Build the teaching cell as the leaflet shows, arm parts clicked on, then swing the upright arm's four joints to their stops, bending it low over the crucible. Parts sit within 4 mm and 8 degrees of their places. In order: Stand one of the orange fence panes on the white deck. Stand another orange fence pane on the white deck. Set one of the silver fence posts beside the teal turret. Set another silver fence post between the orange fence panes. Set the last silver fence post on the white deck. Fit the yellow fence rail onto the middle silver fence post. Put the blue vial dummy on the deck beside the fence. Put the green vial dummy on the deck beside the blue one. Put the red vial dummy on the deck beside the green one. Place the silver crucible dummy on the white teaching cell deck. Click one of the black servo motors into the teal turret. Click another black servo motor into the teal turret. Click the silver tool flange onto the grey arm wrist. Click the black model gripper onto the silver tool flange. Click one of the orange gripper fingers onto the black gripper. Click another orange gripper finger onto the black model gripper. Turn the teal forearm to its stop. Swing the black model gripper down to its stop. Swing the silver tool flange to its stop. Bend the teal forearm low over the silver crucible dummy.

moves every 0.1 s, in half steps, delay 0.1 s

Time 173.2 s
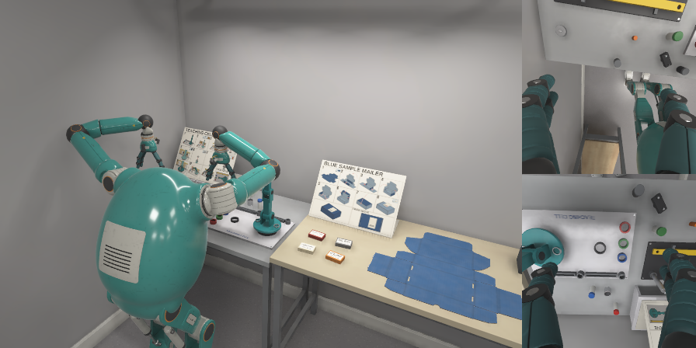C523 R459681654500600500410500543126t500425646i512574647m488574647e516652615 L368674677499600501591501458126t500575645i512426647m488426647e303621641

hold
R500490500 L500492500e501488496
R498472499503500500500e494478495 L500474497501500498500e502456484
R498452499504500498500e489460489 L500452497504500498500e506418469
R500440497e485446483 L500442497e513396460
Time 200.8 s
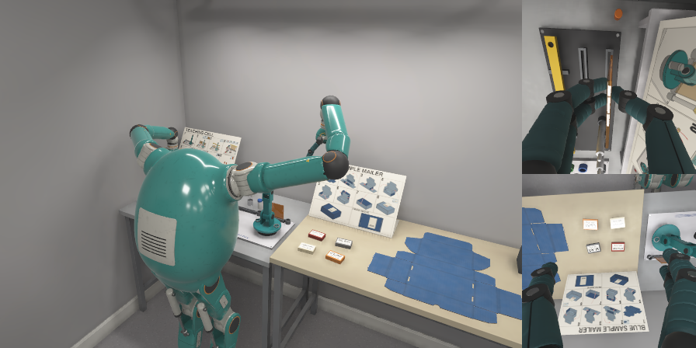C523 R570632586499600500413500550126t500425646i512574647m488574647e564606519 L379707751498600501550500587000t500509645i512493646m488493647e356630682

L562420462497500500500i500516492
L567428459496500499500
L576442455
L584454451497500498500e512474501
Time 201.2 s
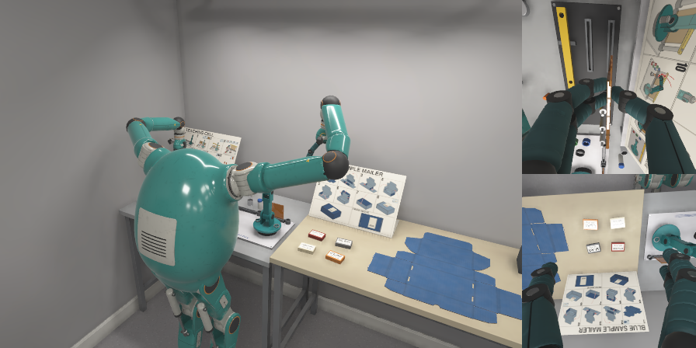C523 R570632586499600500413500550126t500425646i512574647m488574647e564606519 L392693744498600500550501587000t500509645i512493646m488493647e355624681

L589470447e518480506
L592482447497500498500e524490511
L593494445496500499500e530496513
L593494445
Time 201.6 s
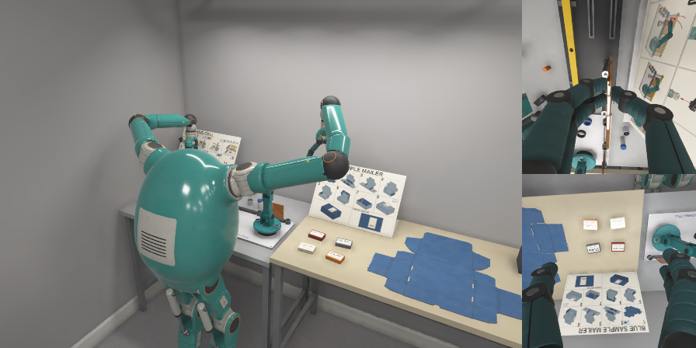C523 R570632586499600500413500550126t500425646i512574647m488574647e564606519 L414687731500600499550501587000t500509645i512493646m488493647e360620683

L593498445
L593500445497500498500
L593502445
L593508445497500498500
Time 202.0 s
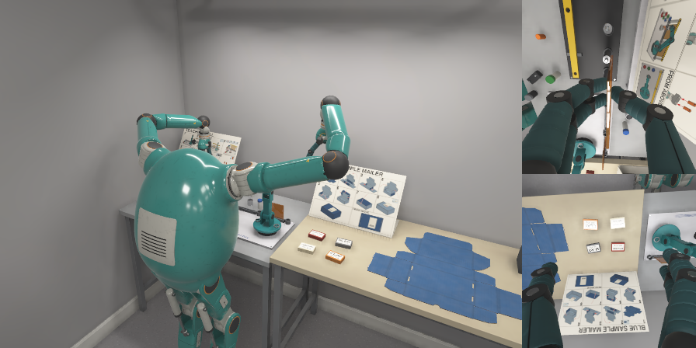C523 R570632586499600500413500550126t500425646i512574647m488574647e564606519 L434688720501600497550502587000t500509645i512493646m488493647e369620686

L592518447497500498500
L590526446497500498500e565510515
L588536449497500498500e569514513
L584544451
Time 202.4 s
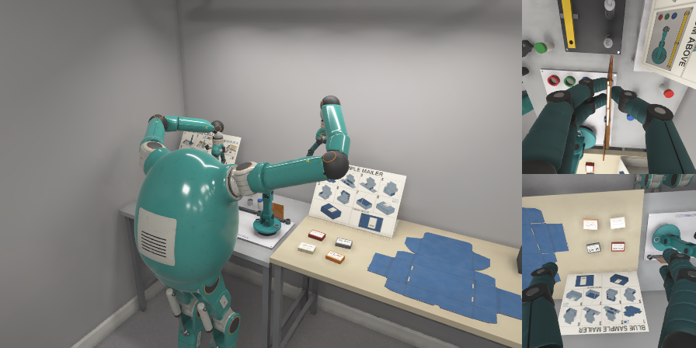C523 R570632586500600500413500550126t500425646i512574647m488574647e564606519 L454693709502600495550503587000t500509645i512493646m488493647e383622689

L581552451498500499500
L580554453497500498500
L572554460
L560552465
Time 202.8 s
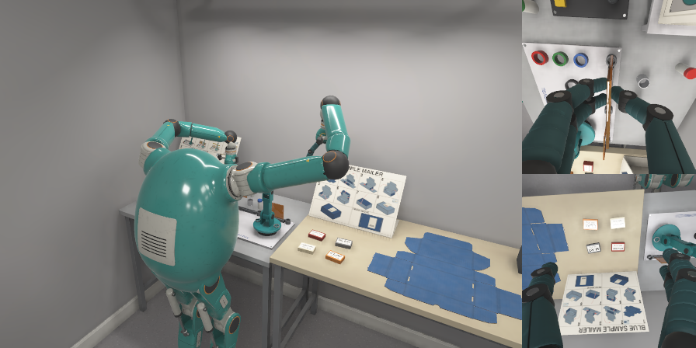C523 R570632586499600500413500550126t500425646i512574647m488574647e564606519 L470703700503600494550504587000t500509645i512493646m488493647e395628691

L544546473498500499500
L529542482
L516536492
L507530498
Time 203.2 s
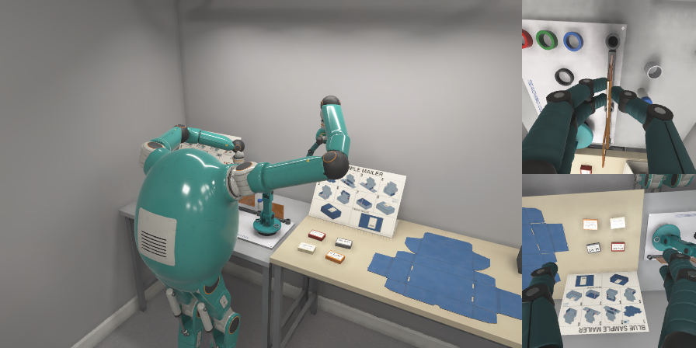C523 R570632586499600500413500550126t500425646i512574647m488574647e564606519 L479714695503600493550505586000t500509645i512493646m488493647e406636690

L501518498
L500506500501500498500
hold
hold
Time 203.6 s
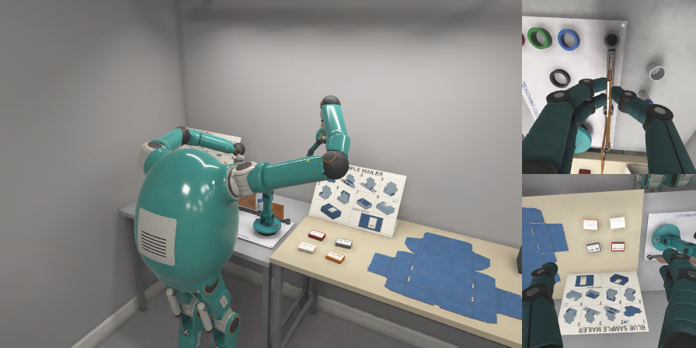C523 R570632586499600500413500550126t500425646i512574647m488574647e564606519 L479716695503600494550504586000t500509645i512493646m488493647e406637690

L497498498496502492500
L494498498491504485500
L496498499494504488500
hold
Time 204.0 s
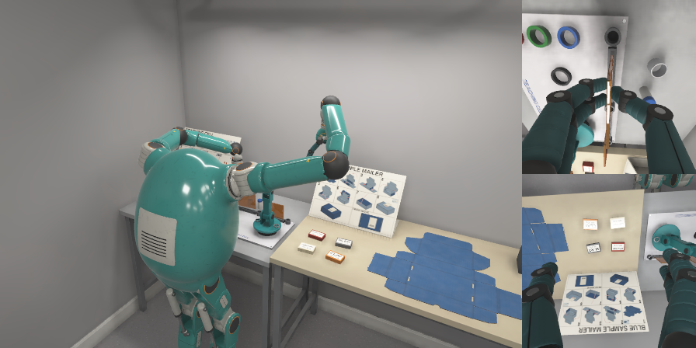C523 R570632586499600500413500550126t500425646i512574647m488574647e564606519 L478716694509599490552504585000t500509645i512493646m488493647e403638690

hold
hold
L500502500499498502500
L500506500499496502500
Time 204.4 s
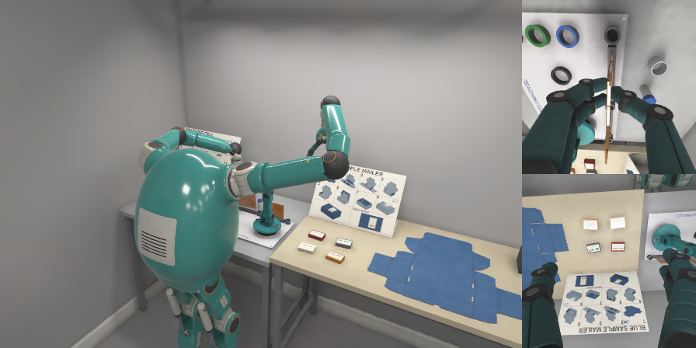C523 R570632586499600500413500550126t500425646i512574647m488574647e564606519 L478716694510599490552503585000t500509645i512493646m488493647e401638690

L502508501
L502508501
L500504500
hold
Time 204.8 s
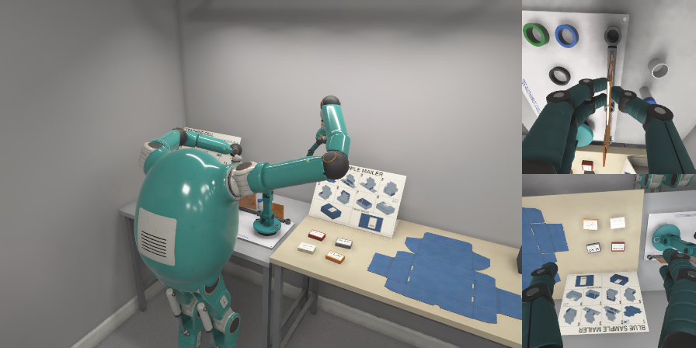C523 R570632586499600500413500550126t500425646i512574647m488574647e564606519 L479718694510599490551504586000t500509645i512493646m488493647e402639690

hold
L500500500
L500502500
L500508500
L500510500
L500508500
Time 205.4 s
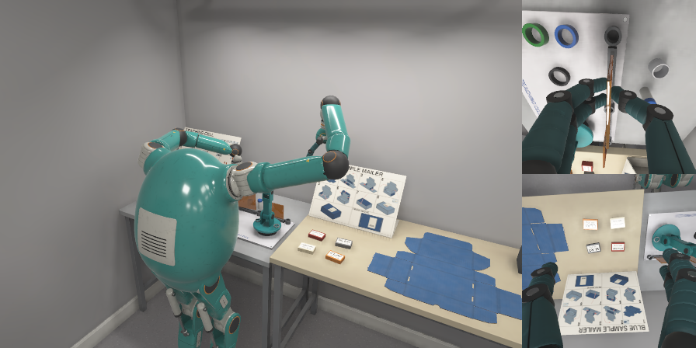C523 R570632586499600500413500550126t500425646i512574647m488574647e564606519 L478718694510599490551504586000t500509645i512493646m488493647e402639690

hold
hold
hold
L498498503
L494500505
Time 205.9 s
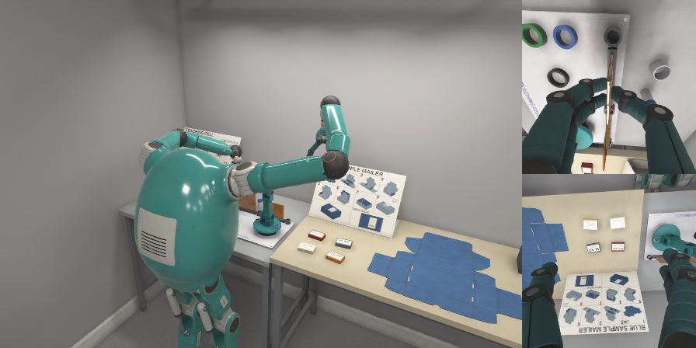C523 R570632586499600500413500550126t500425646i512574647m488574647e564606519 L478720694510599490551504586000t500509645i512493646m488493647e402640690

L494502505
L496502502502500501500
L500504500504500505500
L505506496504500508500
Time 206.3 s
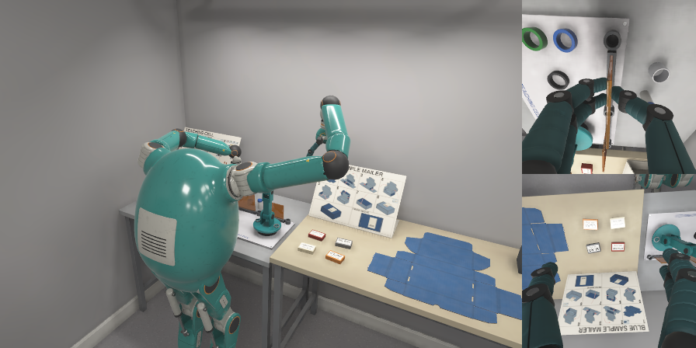C523 R570632586499600500413500550126t500425646i512574647m488574647e564606519 L477720695509599490551504586000t500509645i512493646m488493647e402640690

L506508495504498508500
L505510496504500505500
L504510498
L503510500
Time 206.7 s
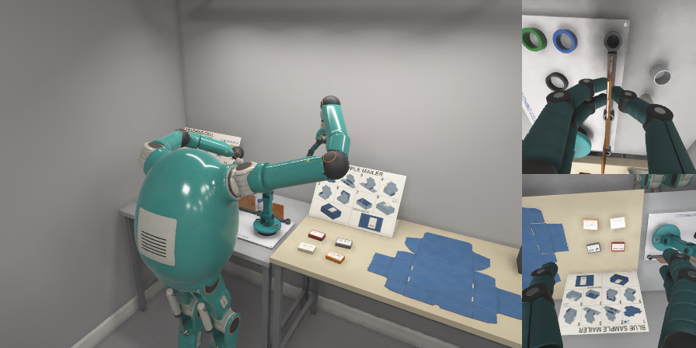C523 R570632586499600500413500550126t500425646i512574647m488574647e564606519 L478722695504600493551504586000t500509645i512493646m488493647e406640690

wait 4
Lt500483491i500512495m500515493
L500500500t500494497i500504498m500505498
L500498500t500501500i500499500m500499500
L500492500t500502500i500498500m500498500
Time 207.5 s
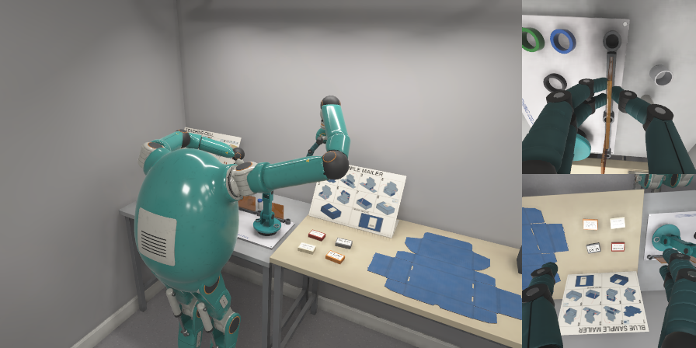C523 R570632586499600500413500550126t500425646i512574647m488574647e564606519 L479723694504600493551504586000t500510645i512492646m488493647e406641689

L500476500t500503500i500497500m500497500
L500460500t500504500i500496500m500496500
L496446502500500497500t500512500i500488500m500487499
L485442509498500496500t500518500i500481500m500480499
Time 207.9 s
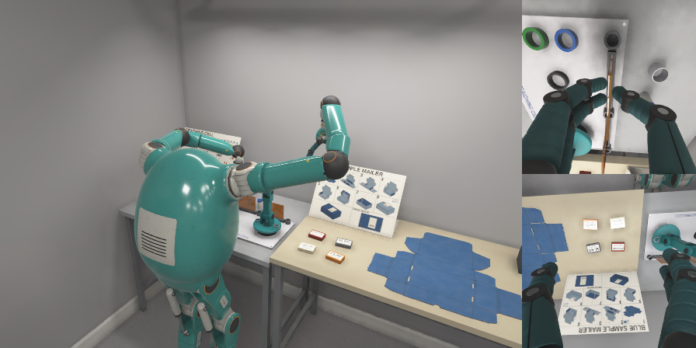C523 R570632586499600500413500550126t500425646i512574647m488574647e564606519 L479718694505600493551504586007t500513645i512489646m488490647e405638690

L459448524496500492500t500515500m500483500
L431460537494498488500e412472505
L413474547494498485500m500496500
L411480550495500486500
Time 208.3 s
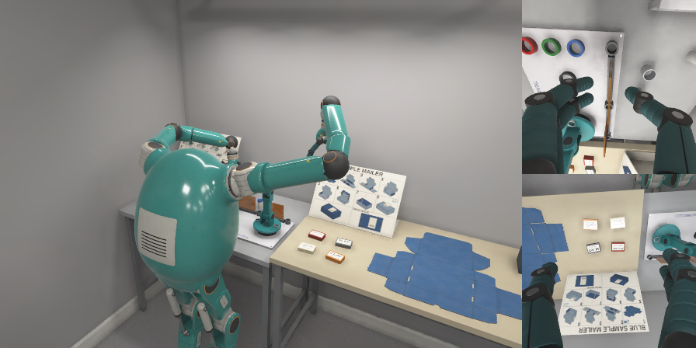C523 R570632586499600500413499550126t500425646i512574647m488574647e564606519 L470707699510599491550503586041t500530646i512472646m488472647e393632691

L411484550495500486500
L414488549495500486500
L420494544494500488500
L429500539496500489500
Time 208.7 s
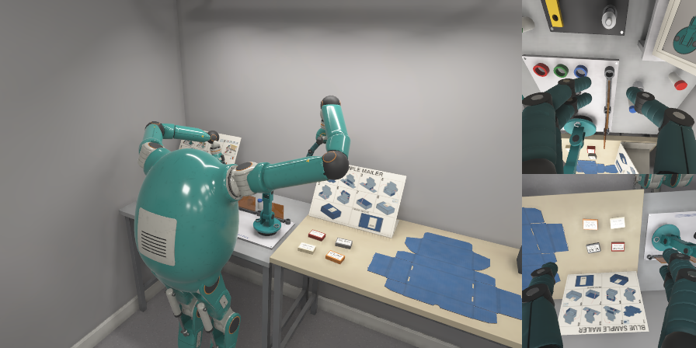C523 R570632586499600500413499550126t500425646i512574647m488574647e564606519 L449703710522597487550500587043t500531646i512470646m488471647e368630687

L446510531497498490500
L462518523498498493500
L480524512
L492526507
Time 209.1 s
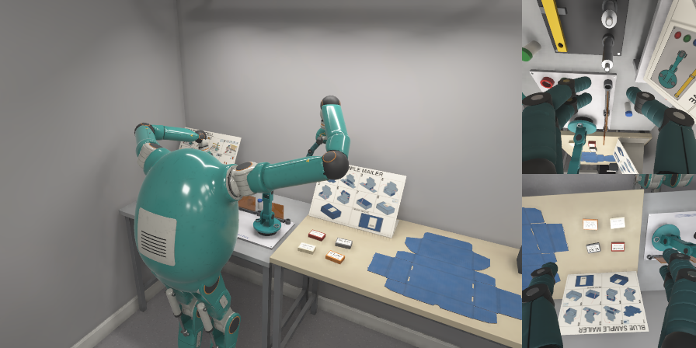C523 R570632586499600500413500550126t500425646i512574647m488574647e564606519 L438706716528595485549499587043t500531646i512470646m488471647e362632685

L498520499
L500508500500500500500
L500500500
hold
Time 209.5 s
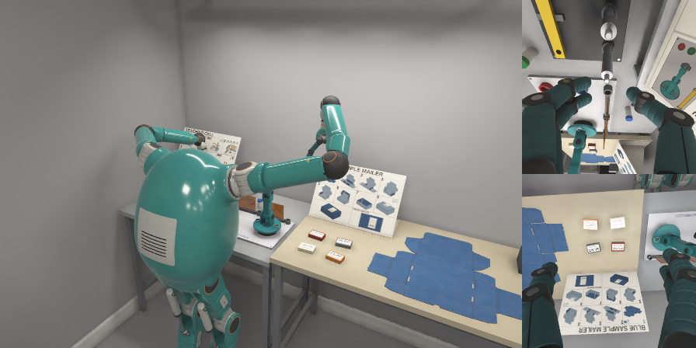C523 R570632586499600500413500550126t500425646i512574647m488574647e564606519 L438709717528595485550499587043t500531646i512470646m488471647e362633685

L500502500t500496500i500503500m500504500
L500514500t500495500i500504500m500505500
L500530497t500495500m500505500
L500540497t500495500i500504500m500505500
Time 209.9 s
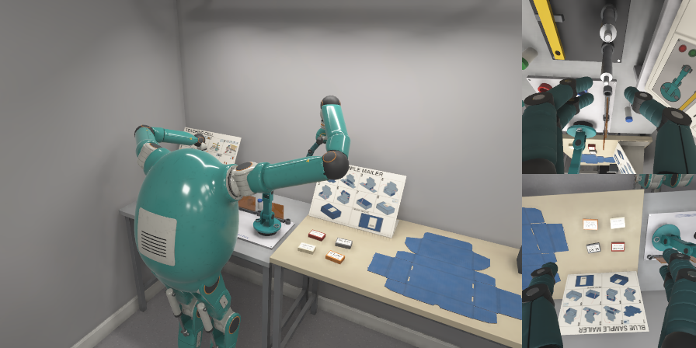C523 R570632586499600500413500550126t500425646i512574647m488574647e564606519 L438712716528595485550499587035t500526646i512473646m488475647e362635685

L500542500498500499500t500495500i500504500m500505500
L502536501t500495500i500504500m500505500
L500528500t500495500i500504500m500505500
L500514500t500495500i500504500m500505500
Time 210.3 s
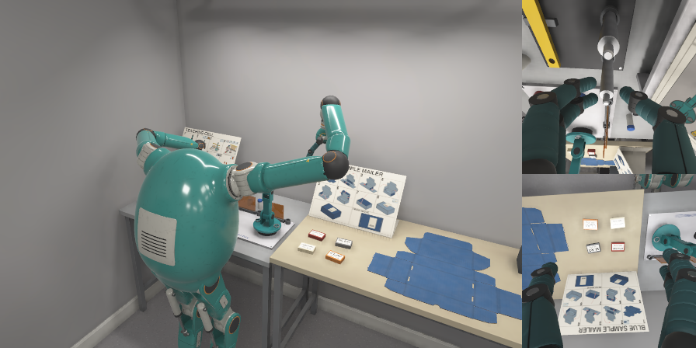C523 R570632586499600500413500550126t500425646i512574647m488574647e564606519 L438720716528595484550499587025t500521645i512478646m488480647e364639686

Lt500495500i500504500m500505500
Lt500495500i500504500m500505500
Lt500495500i500504500m500505500
Lt500495500i500504501m500505500
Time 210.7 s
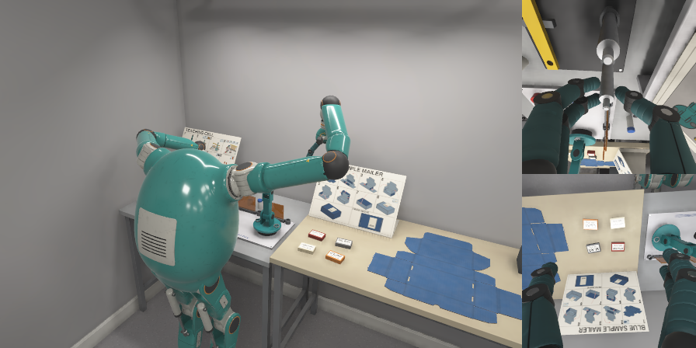C523 R570632586499600500413500550126t500425646i512574647m488574647e564606519 L438720716528595484550499587014t500515646i512482646m488485647e364639686

Lt500499500i500504501m500501500
L500496500t500501500i500504501
L500480500t500497499i500502499m500503499
L500458500t500491497i500504498m500507498e496472499
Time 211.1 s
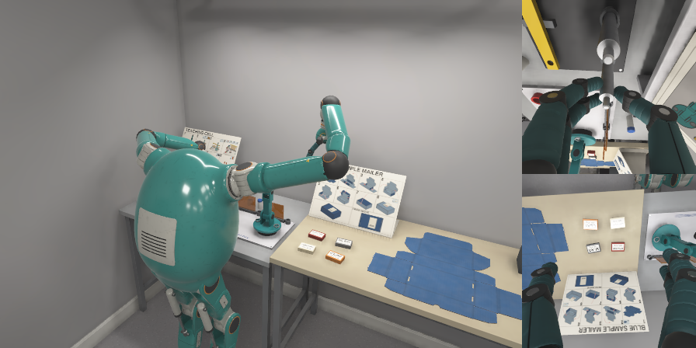C523 R570632586499600500413500550126t500425646i512574647m488574647e564606519 L438720716528595484550499587012t500515646i512485647m488486647e363639686

L507438498t500488495i500505497m500508497
L517426491i500506497m500508497
L540422478500502500500t500489495i500508497m500508497
L561424464i500509496m500509496
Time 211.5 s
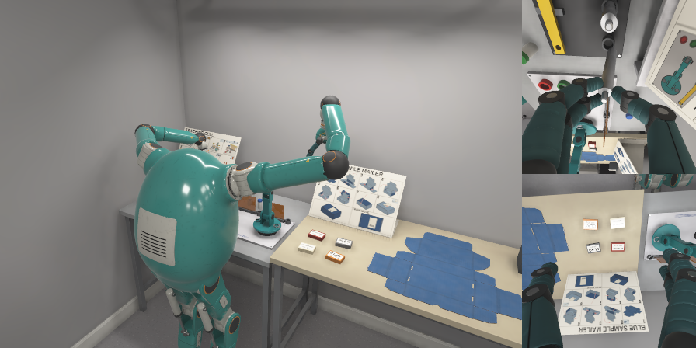C523 R570632586499600500413500550126t500425646i512574647m488574647e564606519 L440706715529595485549499587008t500511645i512485646m488488647e363633685

L577434456t500489495i500510496m500510496
L584442454499500502500
L588450452
L591456451
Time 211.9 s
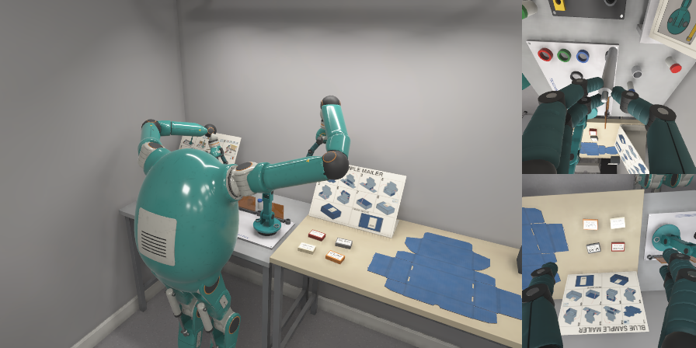C523 R570632586499600500413500550126t500425646i512574647m488574647e564606519 L457692706528595484550499587007t500511645i512485646m488489646e371628688

L593464448
L594472447m500507497e581484507
L596480448i500510496m500504499
L597486446
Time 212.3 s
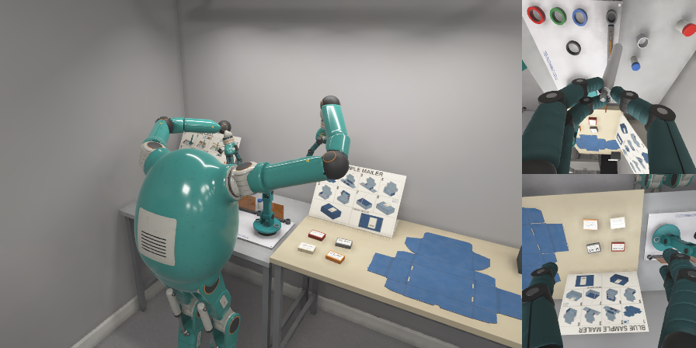C523 R570632586500600500413500550126t500425646i512574647m488574647e564606519 L478685695528595484550500587005t500510644i512485646m488492645e386625690

L598494445
L598494445500500500500
L598496445
L597498446
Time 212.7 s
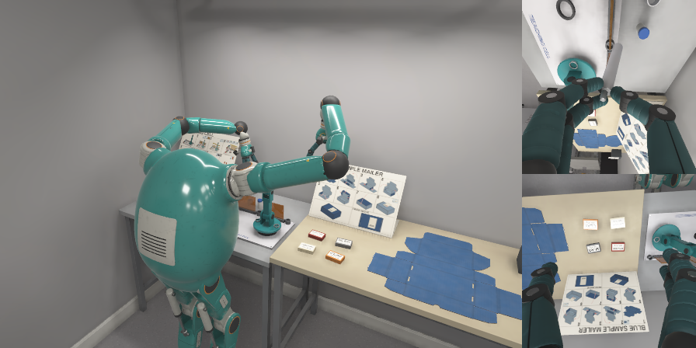C523 R570632586499600500413500550126t500425646i512574647m488574647e564606519 L500683683528595484550500587005t500510644i512485646m488492645e406624689

L599500448
L600502446498498499500
L598506445
L596512445500500500500
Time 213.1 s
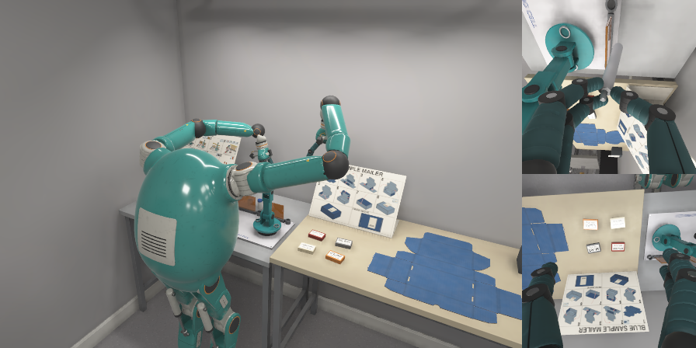C523 R570632586500600500413500550126t500425646i512574647m488574647e564606519 L524684670528595484549500587005t500510644i512485646m488492645e433625679

L588532452
L576556458i500511496m500503499
L552578472
L528586486
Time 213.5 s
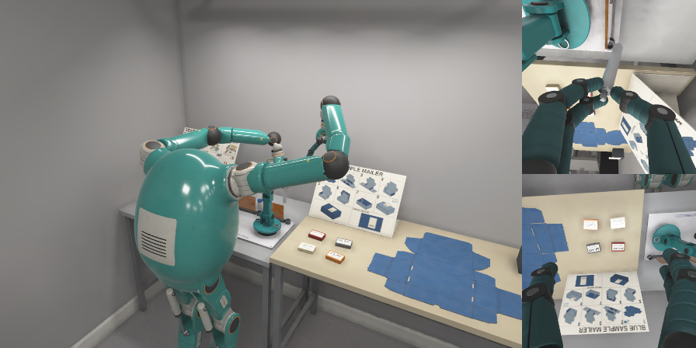C523 R570632586499600500413500550126t500425646i512574647m488574647e564606519 L539692662527595484550501587005t500510644i512486646m488492645e447630669

L514576495
L507560498498498499500
L501546498
L500536500
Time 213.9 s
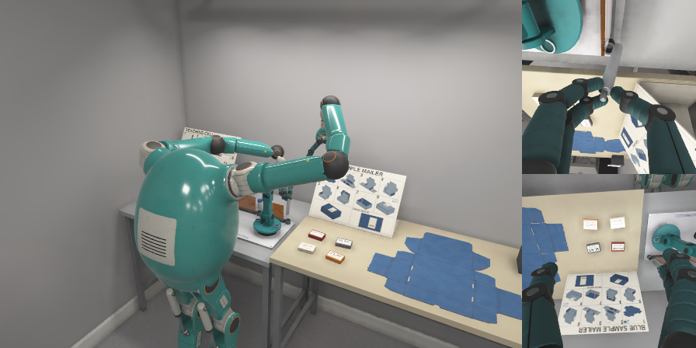C523 R570632586499600500413500550126t500425646i512574647m488574647e564606519 L542708661528595483549501587005t500510644i512486646m488492645e452641664

L499520502
hold
hold
L500496503488500499500
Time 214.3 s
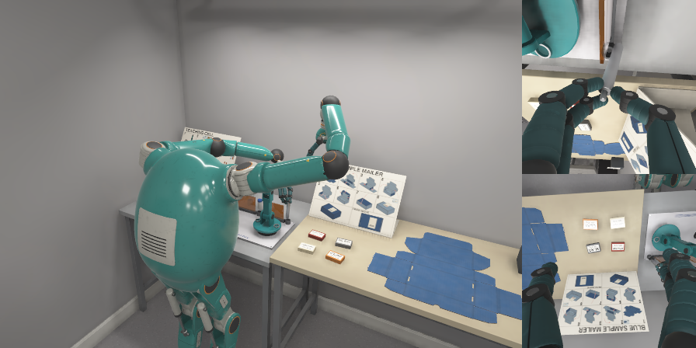C523 R570632586499600500413500550126t500425646i512574647m488574647e564606519 L542711661528595483549501587005t500510644i512486646m488492645e453643663

L500494503475500496500
L499494504471502495500
L499494504472502496500
L500496500482500497500i500512495
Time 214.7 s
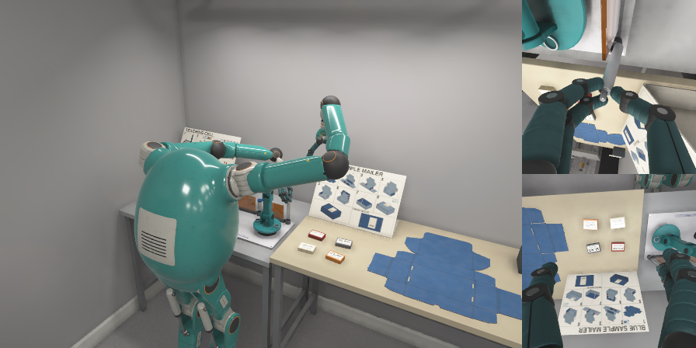C523 R570632586499600500413500550126t500425646i512574647m488574647e564606519 L542710661530589466550516585005t500510644i512486646m488492645e453647662

hold
L500498500
hold
hold
hold
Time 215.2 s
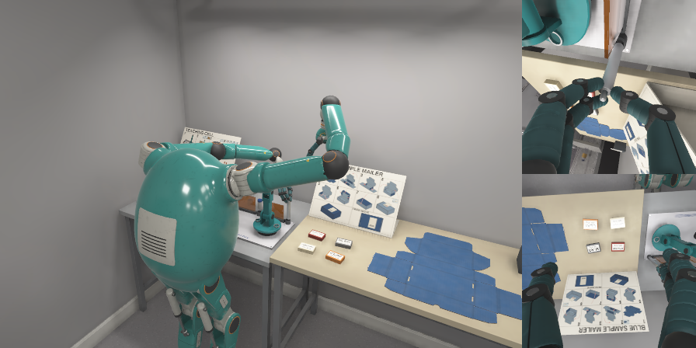C523 R570632586499600500413500550126t500425646i512574647m488574647e564606519 L542710661531588464550517585005t500510644i512486646m488492645e452647662

L499506502498500499500
L499512502498498499500m500502500
L499516502498498499500
L500516500
L501516498
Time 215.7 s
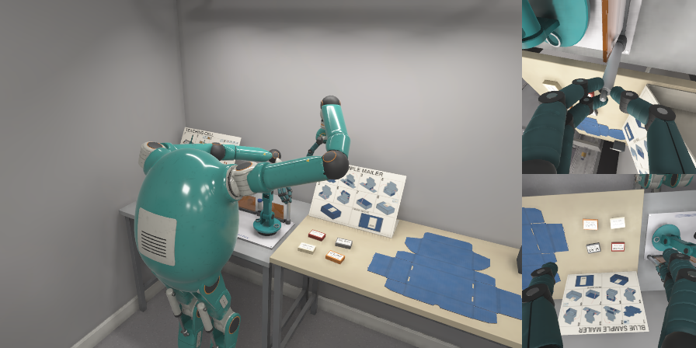C523 R570632586499600500413500550126t500425646i512574647m488574647e564606519 L541712661532587463549518585005t500510644i512486646m488492646e452649663

L501516498
L500516500
L500516500
L500516500
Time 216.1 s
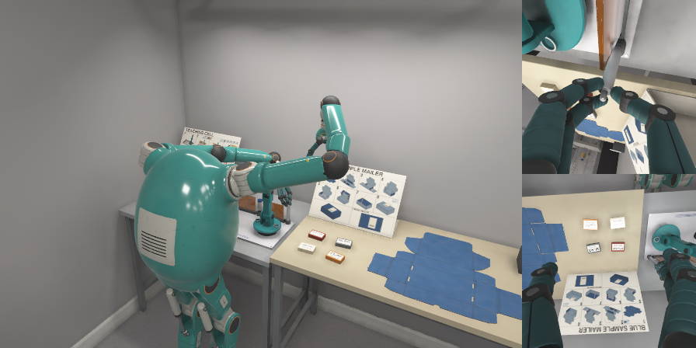C523 R570632586499600500413500550126t500425646i512574647m488574647e564606519 L542716661532587463550518585005t500510644i512486646m488492646e453651661

L500516500
hold
L497514500
hold
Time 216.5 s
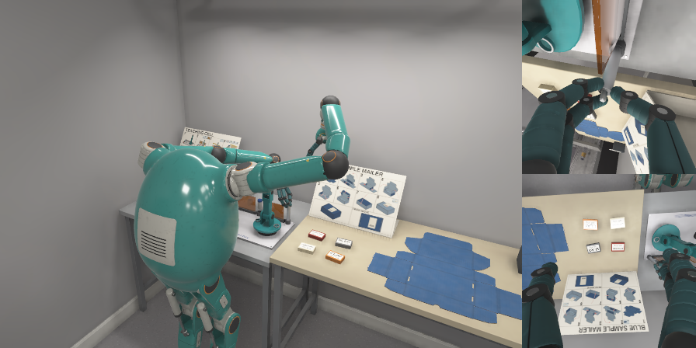C523 R570632586499600500413500550126t500425646i512574647m488574647e564606519 L542717661533587463550518585004t500510644i512486646m488492645e453652660

hold
L499506502
L499498502
L499486502
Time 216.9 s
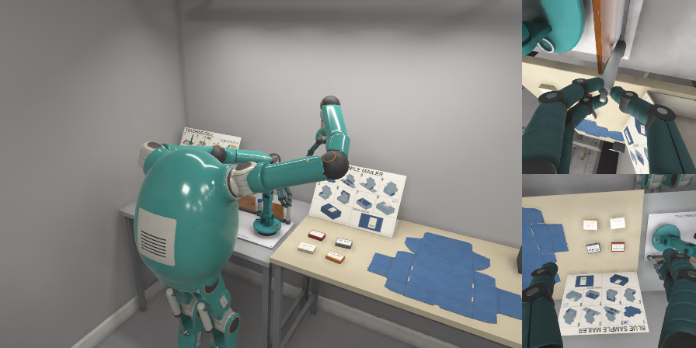C523 R570632586499600500413500550126t500425646i512574647m488574647e564606519 L542717661532587463550518585004t500510644i512486646m488491645e453652660

L500474500
L500468500
L498472499
L500478500
